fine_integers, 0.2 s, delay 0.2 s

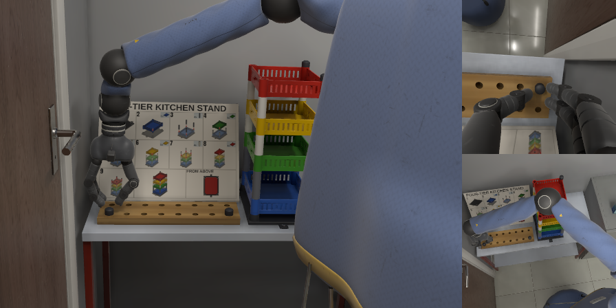R 815 283 68, 2 6 -100, 40 91 6, 23, tips 0 -23 176, 15 22 178, -15 22 178. Camera -477 667 641, 82 -47 -31, -48 -87 5
81469,28346,6755,6418,30668,931,2303,0,-2317,17616,1517,2236,17838,-1517,2236,17826

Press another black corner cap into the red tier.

81574,28375,4622,6417,30670,939,2280,0,-2343,17625,1517,2227,17843,-1517,2227,17831
